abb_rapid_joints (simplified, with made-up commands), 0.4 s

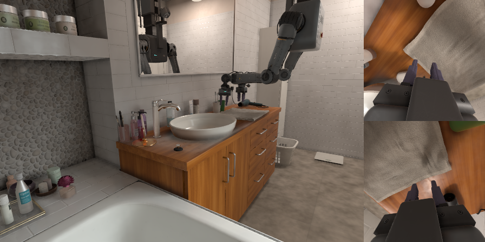R joints 15 -3 -15 77 41 -92 -101, 499 -179 273, 1 0 -100, 97 -24 1, 36. L joints 14 -5 -16 79 38 -88 -76, 513 152 283, 10 -2 -100, -81 -58 -7, 36. Torso joints 599. Base. Camera -260 1687 544, 60 -76 -23, -79 -61 -3
T_ROB_R: MoveAbsJ [14.5,-2.8,-15.2,77.0,40.6,-91.8,-101.1], v10, fine, tool0;
T_ROB_R: g_MoveTo 35.8;
T_ROB_L: MoveAbsJ [13.6,-4.8,-16.0,79.2,37.6,-87.6,-75.7], v10, fine, tool0;
T_ROB_L: g_MoveTo 35.8;
Set_torso [598.8];
Set_base [0.0,0.0,0.0];

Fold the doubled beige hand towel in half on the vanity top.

T_ROB_R: MoveAbsJ [9.4,2.8,-24.7,87.0,55.6,-97.8,-95.1], v150, fine, tool0;
T_ROB_R: g_MoveTo 38.8;
T_ROB_L: MoveAbsJ [14.6,-5.5,-29.0,79.7,58.9,-85.7,-51.8], v150, fine, tool0;
T_ROB_L: g_MoveTo 38.8;
